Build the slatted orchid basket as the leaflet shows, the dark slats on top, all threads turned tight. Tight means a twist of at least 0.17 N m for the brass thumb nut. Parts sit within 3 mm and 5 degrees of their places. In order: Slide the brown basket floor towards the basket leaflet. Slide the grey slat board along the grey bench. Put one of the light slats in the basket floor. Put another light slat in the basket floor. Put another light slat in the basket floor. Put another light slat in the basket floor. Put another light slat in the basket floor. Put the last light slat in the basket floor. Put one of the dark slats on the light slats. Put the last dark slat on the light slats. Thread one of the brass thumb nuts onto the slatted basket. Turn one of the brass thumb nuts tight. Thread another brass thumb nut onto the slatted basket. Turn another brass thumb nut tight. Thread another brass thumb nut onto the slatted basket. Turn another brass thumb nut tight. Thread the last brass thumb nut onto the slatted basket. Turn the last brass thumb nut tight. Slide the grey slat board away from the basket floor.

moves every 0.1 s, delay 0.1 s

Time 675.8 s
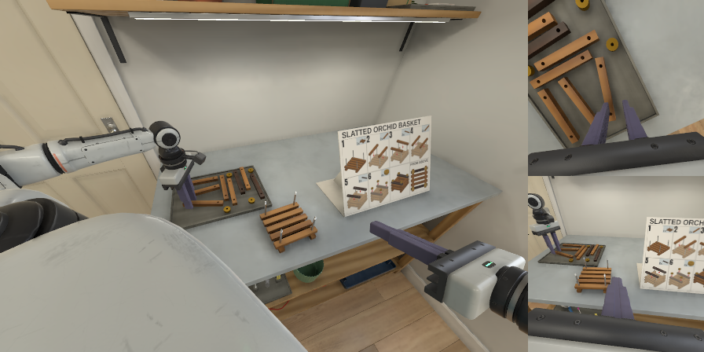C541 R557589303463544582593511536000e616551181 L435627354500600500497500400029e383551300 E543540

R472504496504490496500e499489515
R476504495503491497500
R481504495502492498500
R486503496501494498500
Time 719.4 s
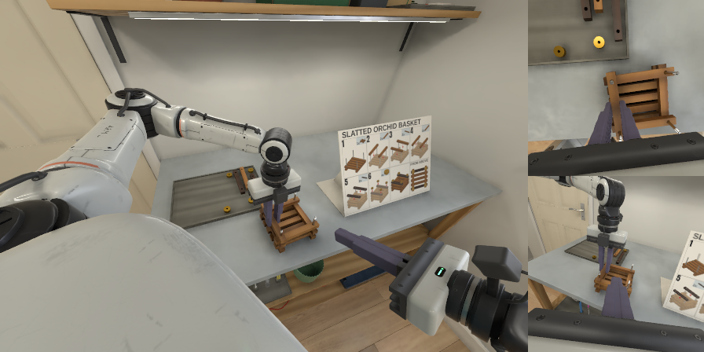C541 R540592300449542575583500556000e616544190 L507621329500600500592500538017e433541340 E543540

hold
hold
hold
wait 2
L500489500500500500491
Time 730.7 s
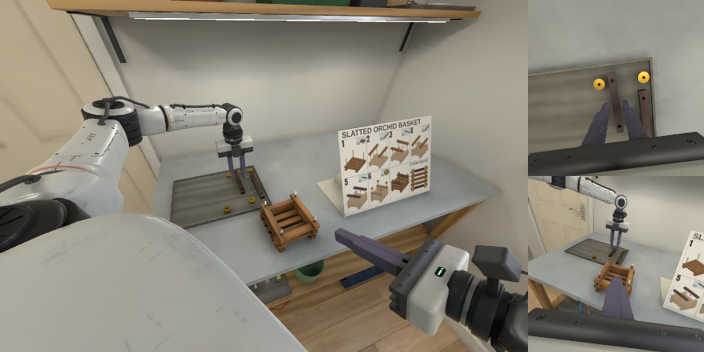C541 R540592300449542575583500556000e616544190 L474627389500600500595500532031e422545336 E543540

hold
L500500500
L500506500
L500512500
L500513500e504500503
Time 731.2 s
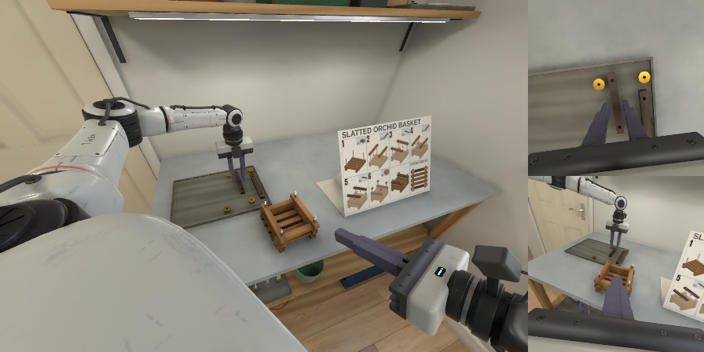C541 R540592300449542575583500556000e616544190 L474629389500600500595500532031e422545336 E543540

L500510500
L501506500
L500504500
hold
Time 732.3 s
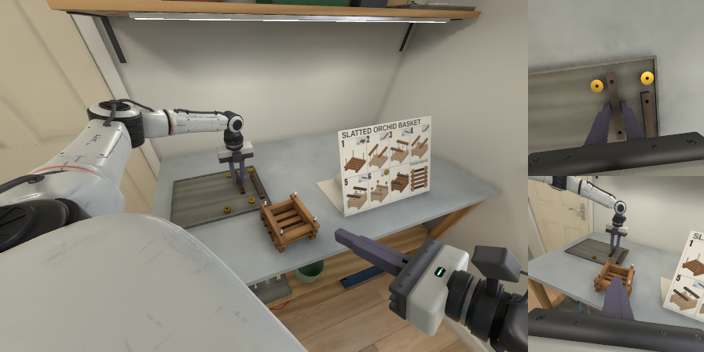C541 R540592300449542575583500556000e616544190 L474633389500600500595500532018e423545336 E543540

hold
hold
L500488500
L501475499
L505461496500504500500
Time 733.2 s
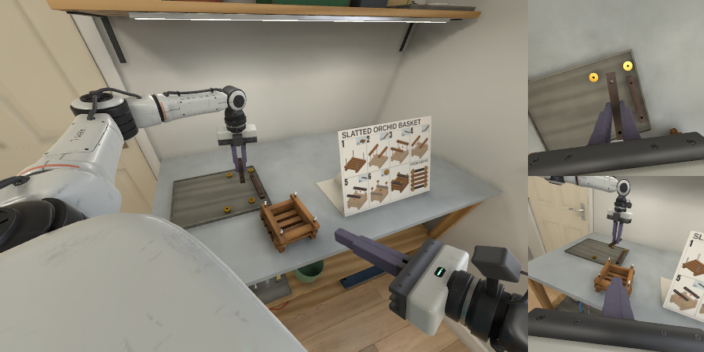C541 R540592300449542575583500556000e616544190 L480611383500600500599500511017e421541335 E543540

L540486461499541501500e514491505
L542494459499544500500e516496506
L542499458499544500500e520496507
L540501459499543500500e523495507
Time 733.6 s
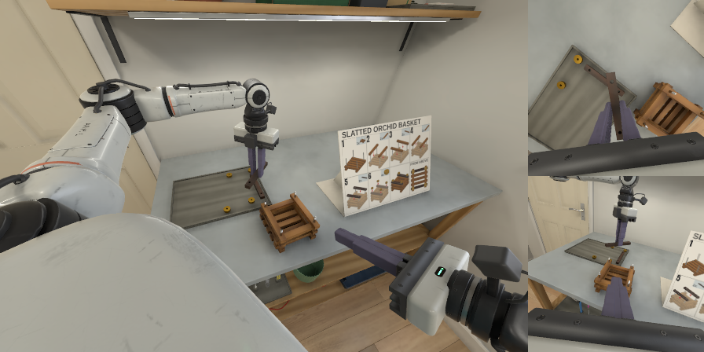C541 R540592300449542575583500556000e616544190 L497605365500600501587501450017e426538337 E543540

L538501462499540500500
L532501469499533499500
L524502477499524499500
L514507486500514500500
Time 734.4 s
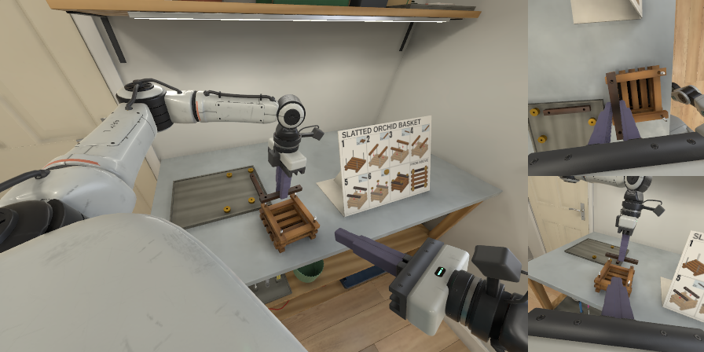C541 R540592300449542575583500556000e616544190 L514610347500600500538500408017e440537341 E543540

hold
L500500501
hold
hold
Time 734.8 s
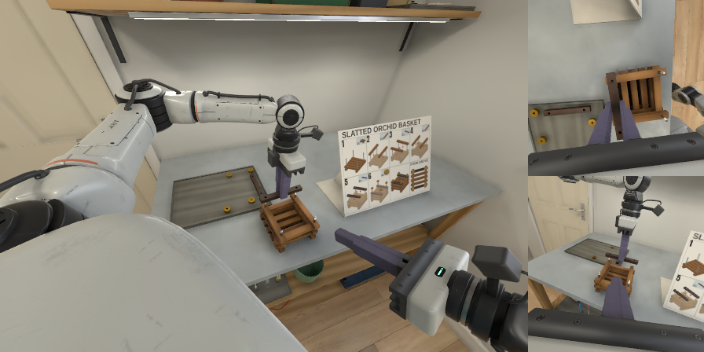C541 R540592300449542575583500556000e616544190 L514610347500600500538500407017e440538341 E543540

hold
L500502499
L500503499
L500505500
L500506500
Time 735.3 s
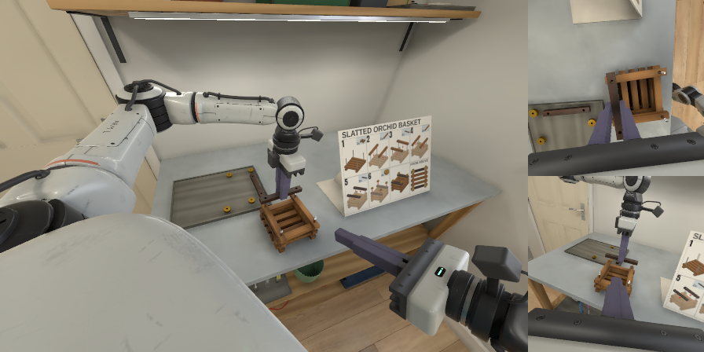C541 R540592300449542575583500556000e616544190 L514611347500600500538500407017e440538341 E543540

L500507500
L500507500
L500507500
L500506500
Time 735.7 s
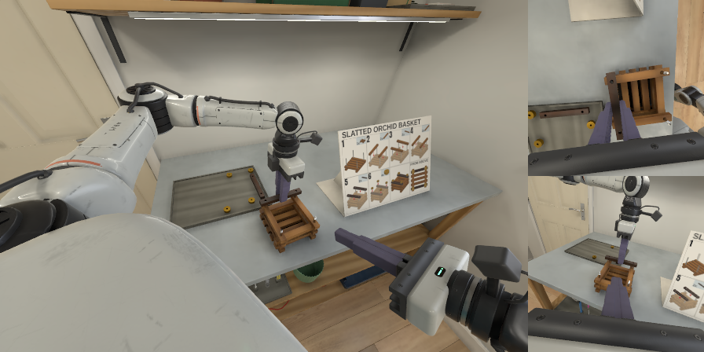C541 R540592300449542575583500556000e616544190 L514614347500600500538500407017e440539341 E543540

L500504500
hold
hold
hold
L500503500
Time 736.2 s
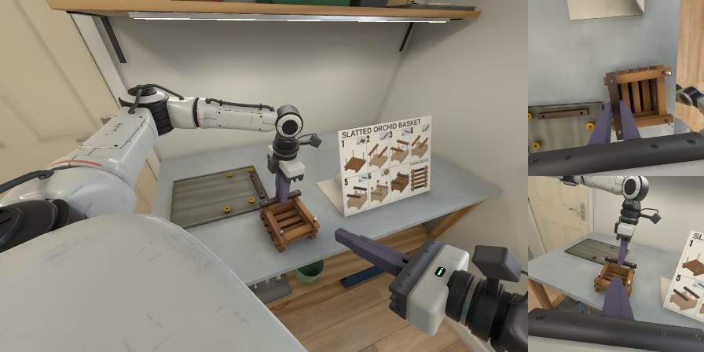C541 R540592300449542575583500556000e616544190 L514615347500600500538500407017e440540341 E543540

L500507500
L500507500
L500503500500500500513
L500501500
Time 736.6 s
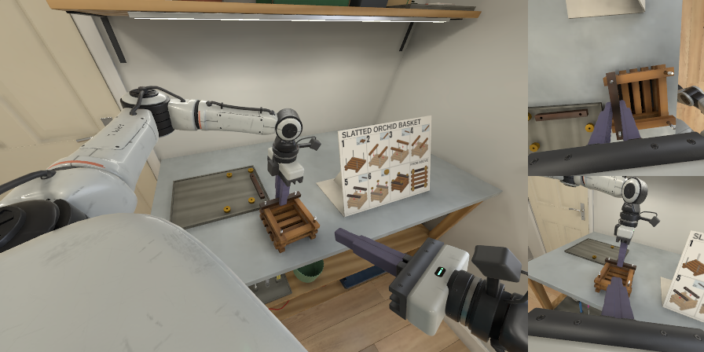C541 R540592300449542575583500556000e616544190 L514617347500600500538500407017e440541341 E543540

hold
hold
hold
hold
L500489500
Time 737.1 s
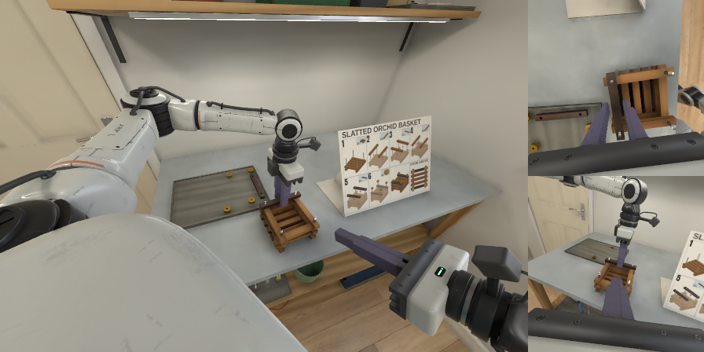C541 R540592300449542575583500556000e616544190 L514617347500600500538500407030e440541341 E543540

L499479501500498500500e499489499
L496474507500491500497
L491475514500482500500
L485483523499471500500
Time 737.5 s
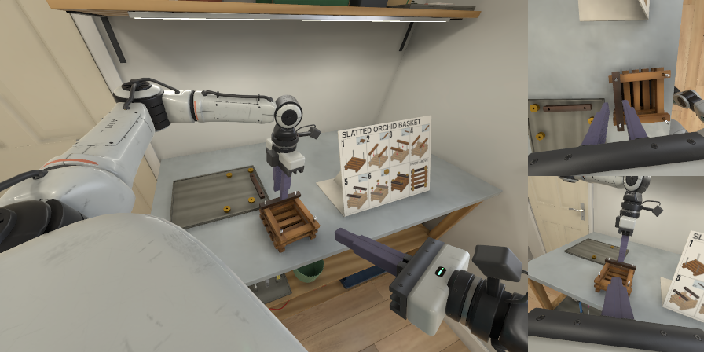C541 R540592300449542575583500556000e616544190 L513609349500600500547500412030e439537341 E543540

L480493531499461501500
L478499536500455501500
L477501538501453500500e491499498
L476502537501453500500
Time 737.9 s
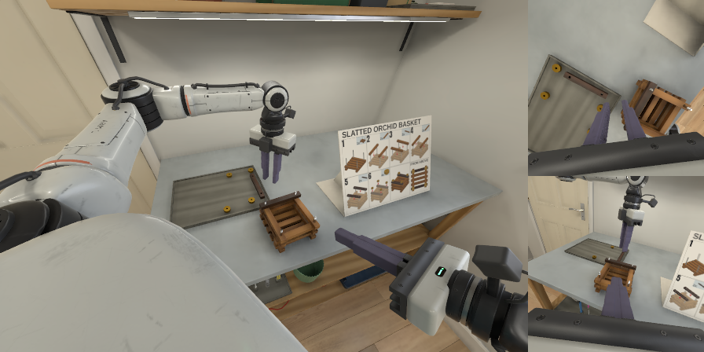C541 R540592300449542575583500556000e616544190 L506605361500600500584500446027e434537339 E543540

L476504536500454500500
L480515532500459500500
L484527527501466500500
L489536518501478501500
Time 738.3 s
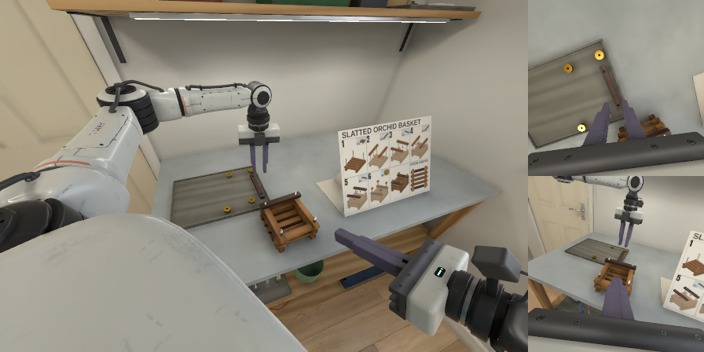C541 R540592300449542575583500556000e616544190 L496610378500600499599500517027e432538339 E543540

L493539510501488500500e504510502
L498532504501495500500
L500521501
L500511500500500500500
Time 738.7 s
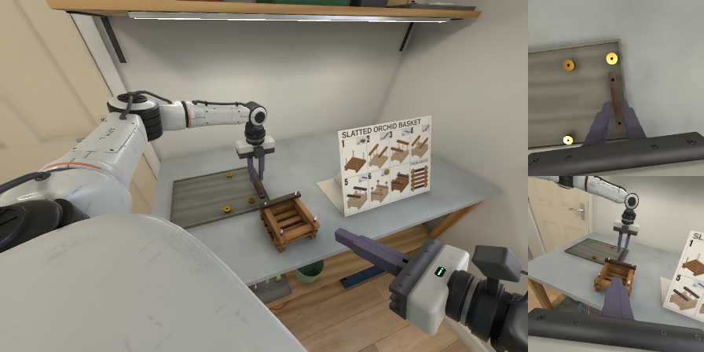C541 R540592300449542575583500556000e616544190 L493625382499600500594501534027e433543339 E543540

L500504500
hold
hold
L500508500
L500515500
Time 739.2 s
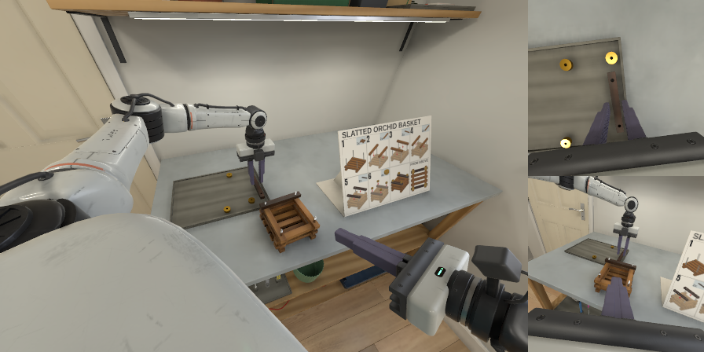C541 R540592300449542575583500556000e616544190 L493627382500600500594501534027e433544340 E543540

L500513499
L500505500
hold
L500500500
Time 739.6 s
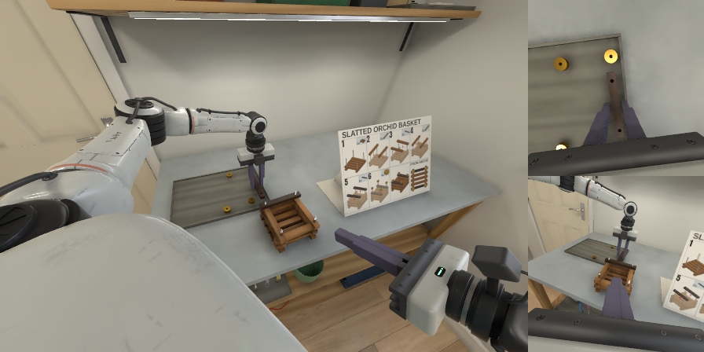C541 R540592300449542575583500556000e616544190 L493631382499600500594501534027e434545340 E543540

L500500500501500500473
hold
hold
hold
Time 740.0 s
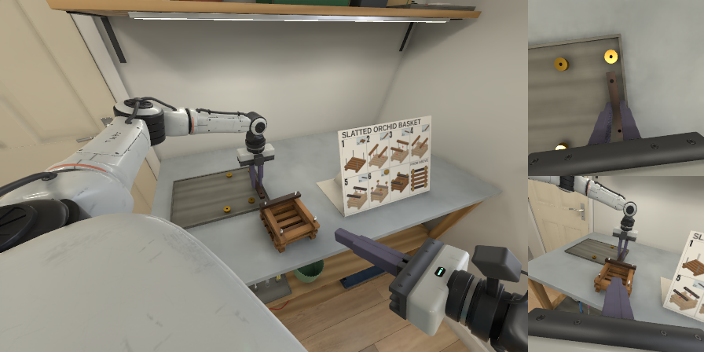C541 R540592300449542575583500556000e616544190 L493631382499600501594500534017e434545340 E543540

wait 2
L500489500
L501477499500501500500
L503465495499503500500
L506458489499507500500e496483498
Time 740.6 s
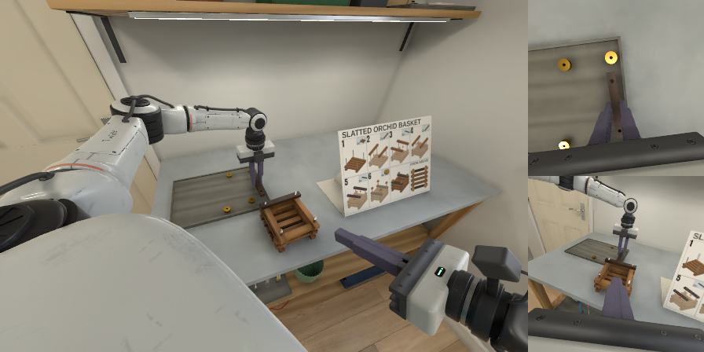C541 R540592300449542575583500556000e616544190 L493627382500600501594500533017e433544339 E543540

L511458479500515500500e495484498
L516465468500523500500e498489499
L521476460499529500500e502492500
L525486455499533501500e506494501
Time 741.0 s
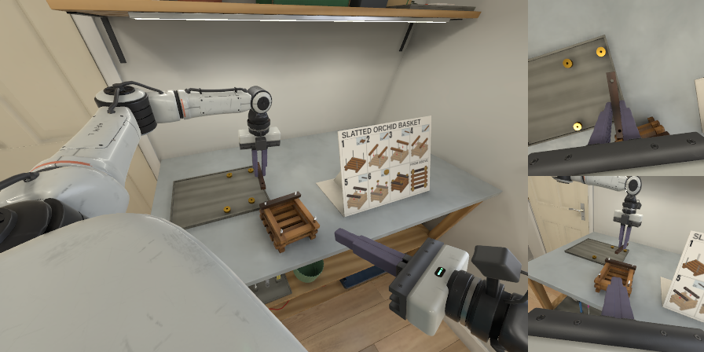C541 R540592300449542575583500556000e616544190 L498610373500600501599500512017e431538339 E543540

L526494452499535501500e512497503
L527498450499536500500e513496503
L527500450499536499500
L527500450499536500500
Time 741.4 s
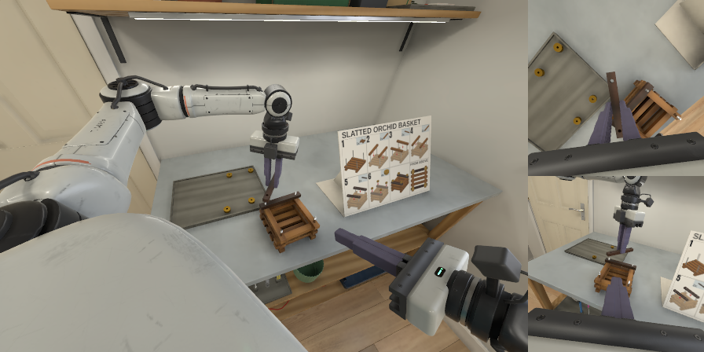C541 R540592300449542575583500556000e616544190 L509606352499600501592501461017e435536340 E543540

L527500451499535500500
L525500454499533500500
L521500461499528500500
L516501470500522500500e520496501
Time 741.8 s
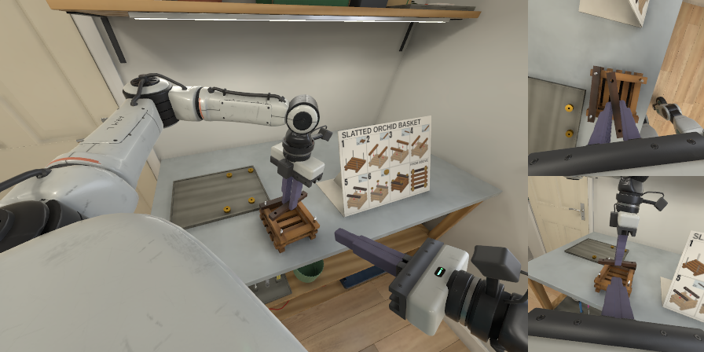C541 R540592300449542575583500556000e616544190 L520606331499600500559501419017e446535341 E543540

L511505482500514499500
L505508491499507499500
L502508496
L500504499500500500500
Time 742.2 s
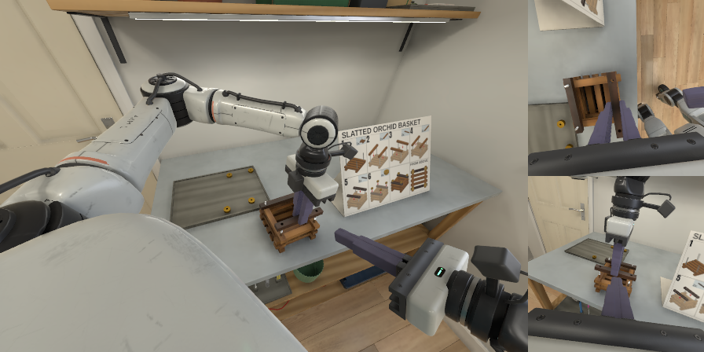C541 R540592300449542575583500556000e616544190 L525608322500600500538500408017e452535341 E543540

L500501500
hold
hold
L500501501
L500502501
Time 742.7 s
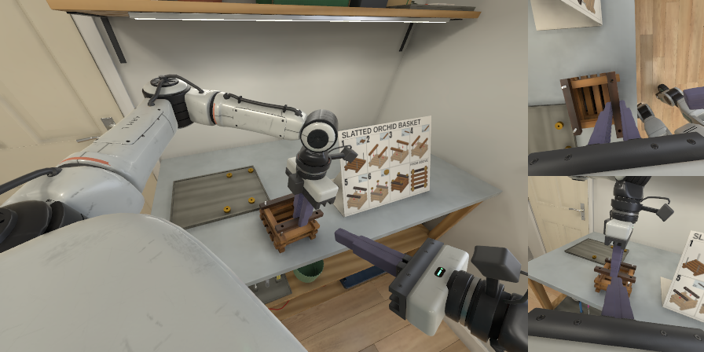C541 R540592300449542575583500556000e616544190 L525609321500600500538500408017e453535341 E543540

L500504500
L500506500
L500507500
L500507500
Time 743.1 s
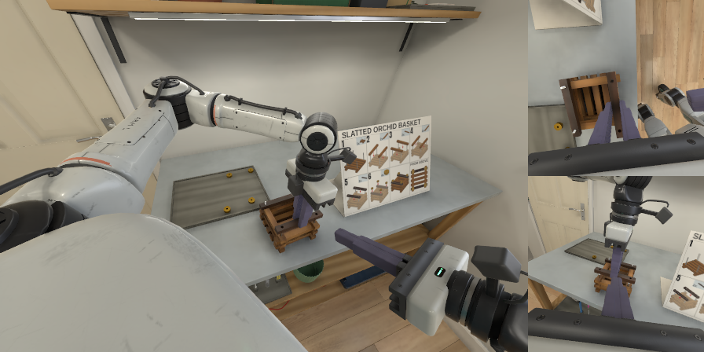C541 R540592300449542575583500556000e616544190 L525610321500600500538500408017e453536341 E543540

L500506500
L500506500
L500504500
hold
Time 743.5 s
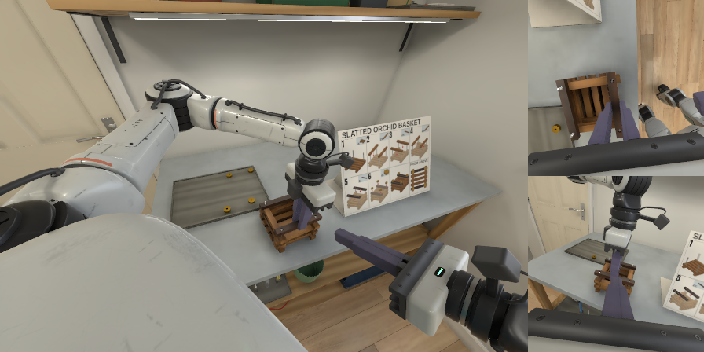C541 R540592300449542575583500556000e616544190 L525613321500600500538500408017e453538342 E543540

hold
L500504500
L500507500
L500506500
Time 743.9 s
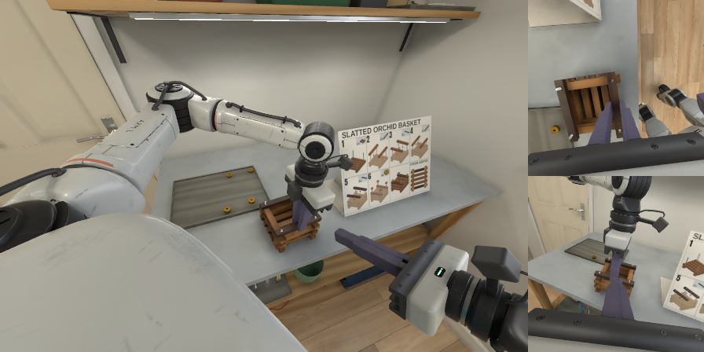C541 R540592300449542575583500556000e616544190 L525615321500600500538500408017e453538342 E543540

L500503500500500500513
hold
hold
hold
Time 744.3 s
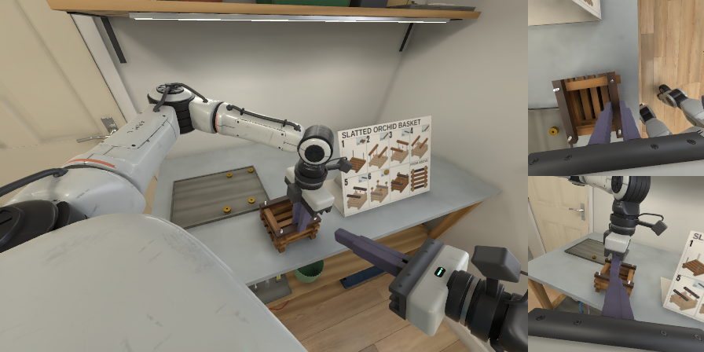C541 R540592300449542575583500556000e616544190 L525616321500600500538500408017e453539342 E543540

hold
hold
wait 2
L500489500500500500506
L498478502
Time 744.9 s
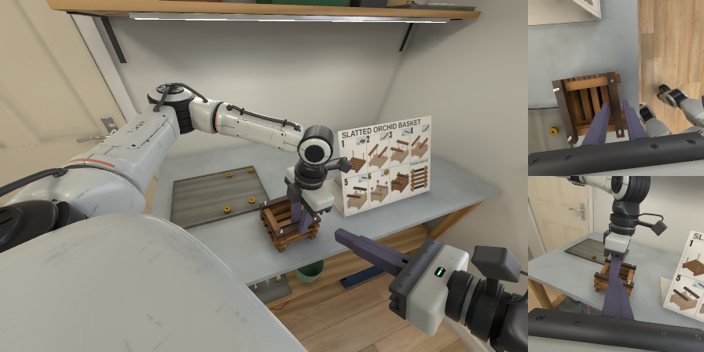C541 R540592300449542575583500556000e616544190 L525616321500600500538500408036e453539342 E543540

L491475511
L482480521500499500500e477491498
L472489534500497500500e466497497
L465496542500496500500e462503495
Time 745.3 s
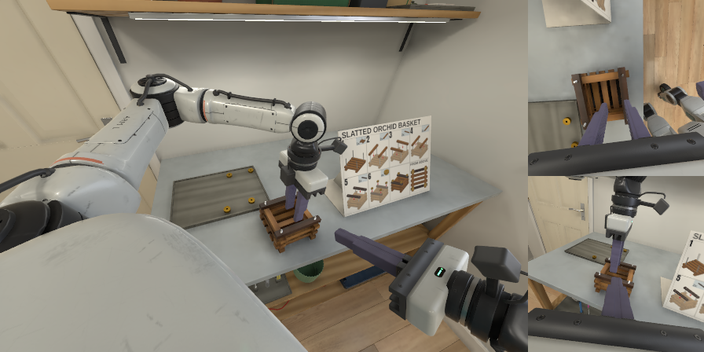C541 R540592300449542575583500556000e616544190 L520606328500600500539500408036e447535341 E543540

L462500546500497501500e460504493
L462500546500497501500
L462500546500496500500
L461500546501496500500
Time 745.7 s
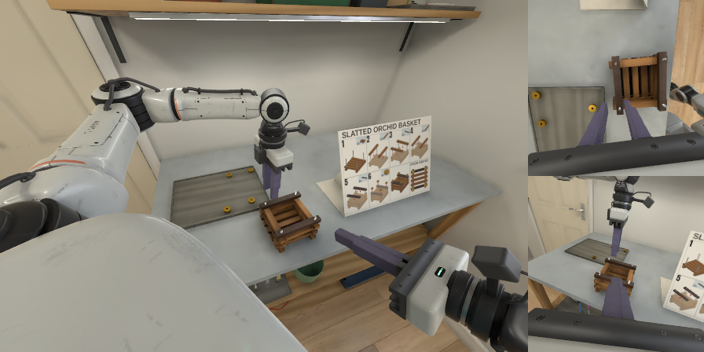C541 R540592300449542575583500556000e616544190 L503606348500600499544500410036e431537339 E543540

L461500546501497501500
L462500546501497501500
L462500546500496500500
L462500546500496500500e492500496
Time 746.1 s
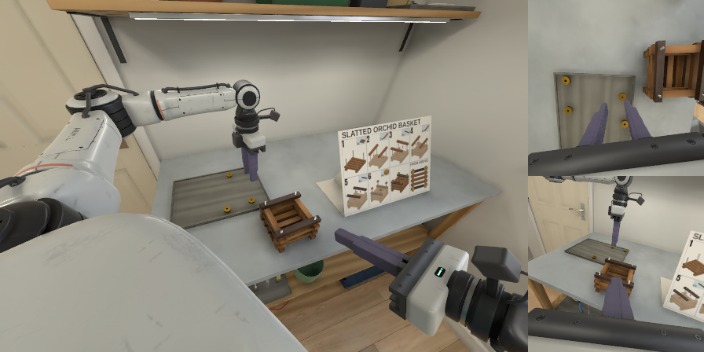C541 R540592300449542575583500556000e616544190 L487606369500600500549500413036e420540335 E543540

L462501546501497500500e496498498
L464504545501497501500
L466513541501497501500
L472524535501497500500
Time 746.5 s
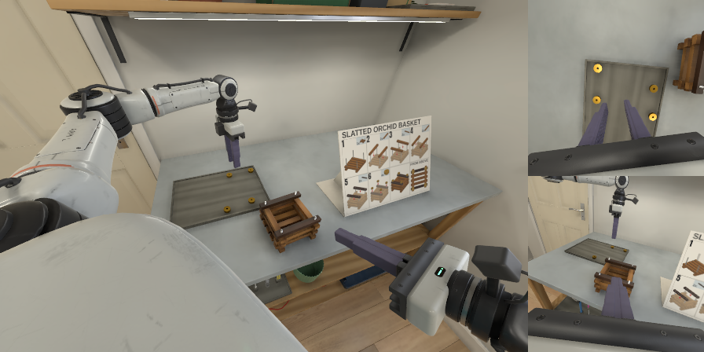C541 R540592300449542575583500556000e616544190 L470607388500600499553499415036e419540334 E543540

L480535526
L488540516502499501500
L495534508
L500524503501500500500
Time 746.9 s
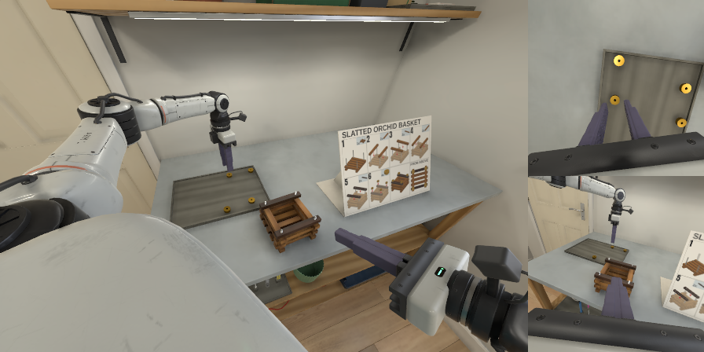C541 R540592300449542575583500556000e616544190 L462622398500600500556500417036e422543336 E543540

L501513500
hold
hold
hold
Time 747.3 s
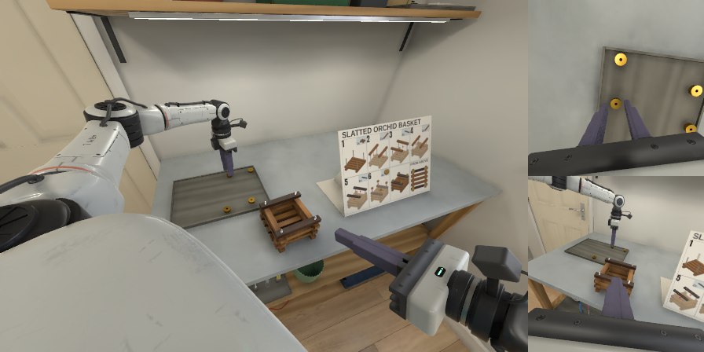C541 R540592300449542575583500556000e616544190 L462627398500600500556500417036e423546336 E543540

L501507501
L501513501
L500513500
L500510499
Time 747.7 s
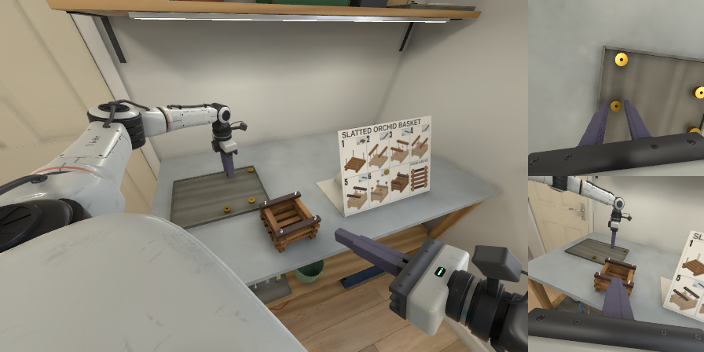C541 R540592300449542575583500556000e616544190 L462630399500600500556500417036e423546336 E543540

L500507500e502498501
L500504500
hold
hold
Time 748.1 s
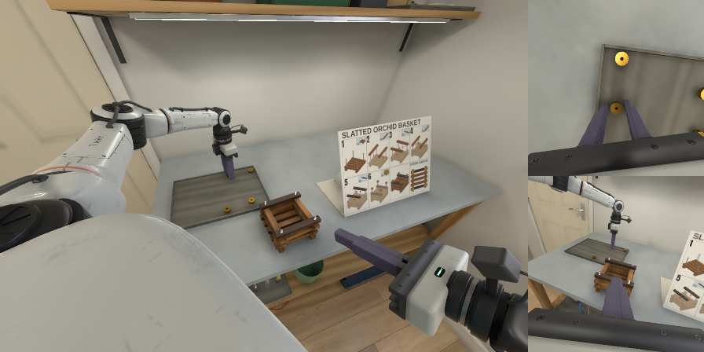C541 R540592300449542575583500556000e616544190 L462633399500600500556500417036e424547337 E543540

L500500500500500500464
hold
hold
hold
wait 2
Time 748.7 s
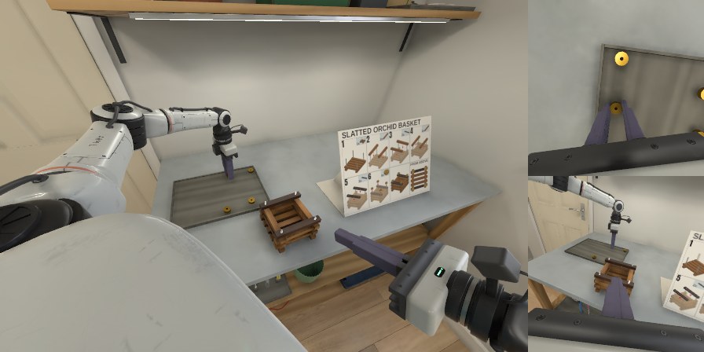C541 R540592300449542575583500556000e616544190 L462633399500600500556500417024e424547337 E543540

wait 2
L500488500
L501475499500499500500
L503463495500495500500
L507455490500490500500
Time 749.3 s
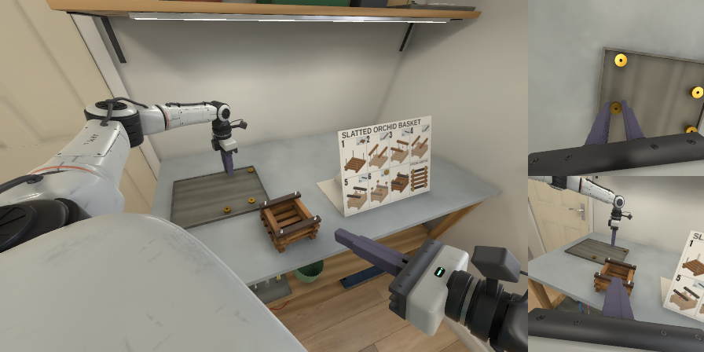C541 R540592300449542575583500556000e616544190 L463626398500600500557500418024e423545336 E543540

L514456480500480500500
L521463470499470500500
L527475462499462500500
L531486457499457500500
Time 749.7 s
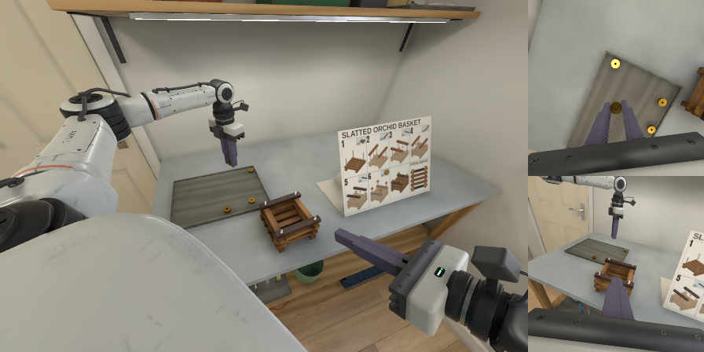C541 R540592300449542575583500556000e616544190 L470608388500600501582501443024e418541334 E543540

L532494454499454500500e499496499
L533499454499453499500e503494501
L534501453499453499500
L534501453499453499500
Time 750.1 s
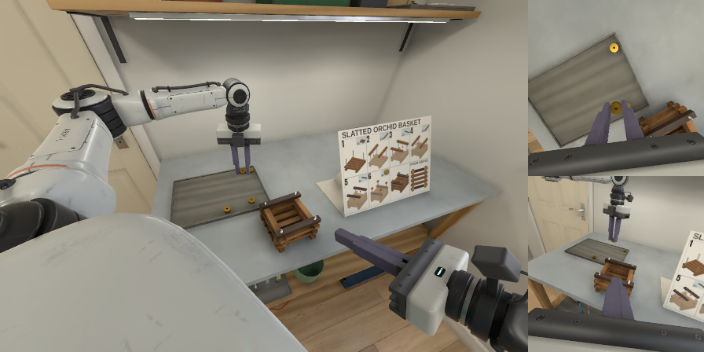C541 R540592300449542575583500556000e616544190 L483605368499600501600501508024e417539333 E543540

L532501455499454499500
L531501457499456499500
L526501463499463499500
L520502471499471499500
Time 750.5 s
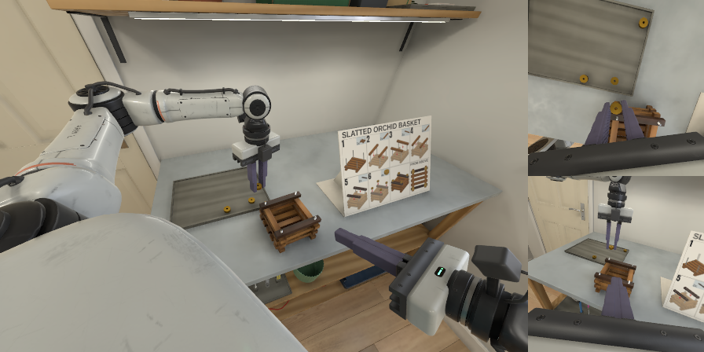C541 R540592300449542575583500556000e616544190 L497606349499600501574500567024e422538336 E543540

L513506482499481499500
L507512491499490500500
L503511496500496500500
L501506499e501498500
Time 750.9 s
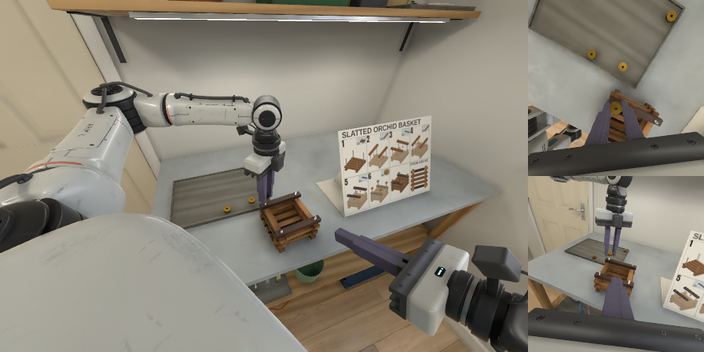C541 R540592300449542575583500556000e616544190 L502609342499600500555500583024e427538337 E543540

hold
hold
hold
L499501500
L499502500
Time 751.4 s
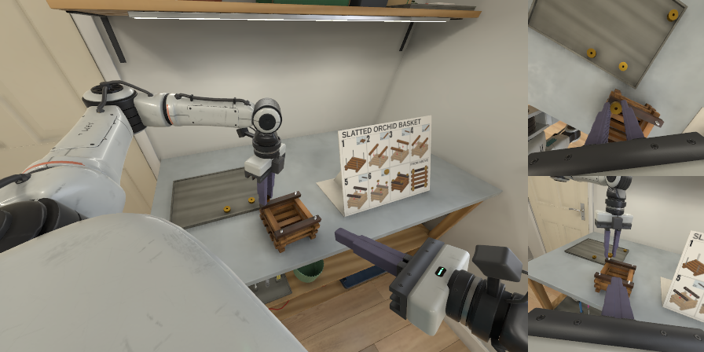C541 R540592300449542575583500556000e616544190 L502610342500600501555500584024e427538337 E543540

L499504500
L499506500
L500507500
L500506500
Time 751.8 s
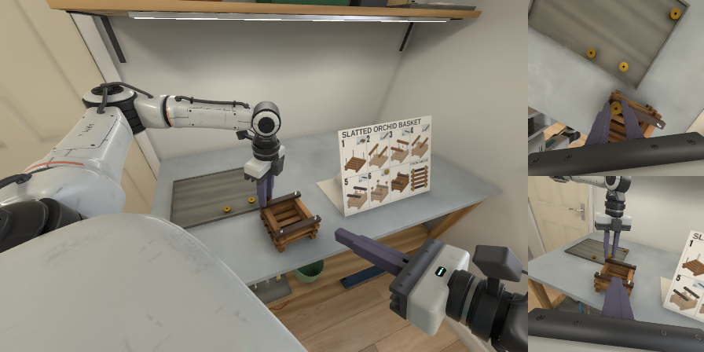C541 R540592300449542575583500556000e616544190 L501611342500600501555500584024e427538337 E543540

L500504500
hold
hold
R495505508 L500502500499523500500
R489509516 L500501500499547500500
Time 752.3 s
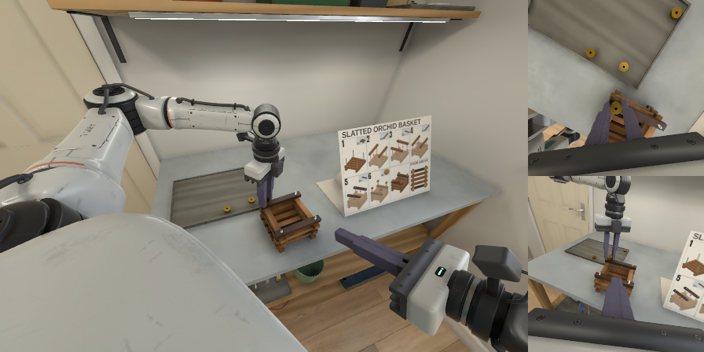C541 R540592300449542575583500556000e616544190 L501613342500600501555500583024e427539338 E543540

R484513522 L500501500500557500500e501499500
R483515525 L500501500500558500500
R482516527 L500501500500558500500
R481516527 L500501500500558501500
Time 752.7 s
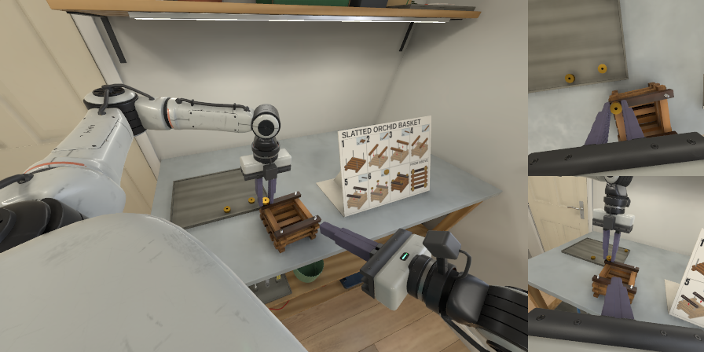C541 R534597309449542575583500556000e614553200 L501613342500600500598500521024e426539337 E543540

R481516526 L500501500500558501500e503499501
R484517524 L500501500500557500500
R489519517 L500501500500557500500
R494520509 L500501500500557501500
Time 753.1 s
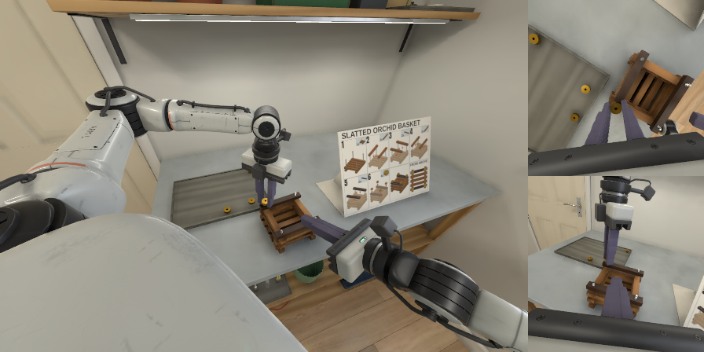C541 R526605320449542575583500556000e607563213 L502614342500600500579500439024e427540338 E543540

R498516503 L500501500500557501500e500498500
R500511500 L500501500500558500500
R500507500 L500501501500558500500
R500505501 L500501501500557500500
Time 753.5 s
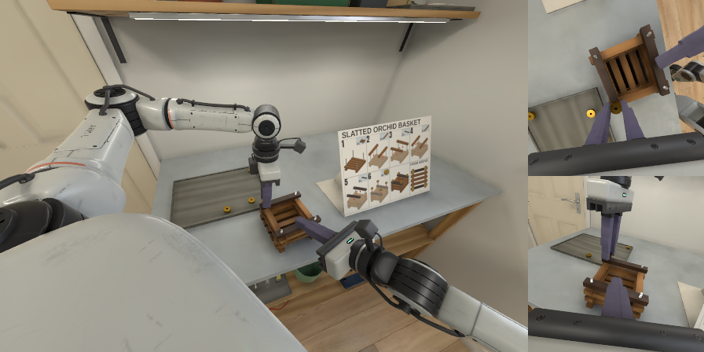C541 R524611323449542575583500556000e605568215 L502613342500600500505500400024e427539338 E543540

R500504500 L500501501500557500500e501498500
L500501501500558500500
L500501501500558500500
L500501501500557500500
